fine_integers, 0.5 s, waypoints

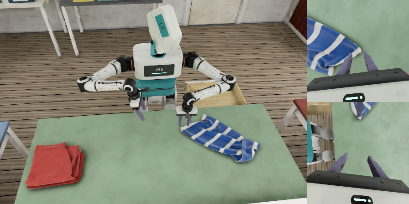R 383 -128 985, 5 27 -96, 98 -20 0, 80. L 410 145 867, 0 0 -100, -6 -100 0, 45. Base. Camera 1282 -177 2125, -65 8 -75, 11 99 1
38329,-12837,98471,-22836,-18586,-3226,7975,41049,14497,86710,31375,-994,2,4483,0,0,0

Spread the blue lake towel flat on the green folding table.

38640,-7812,97149,-22532,-19389,-2576,7376,40381,19349,90411,31211,-3454,-66,4483,-12,-3,2
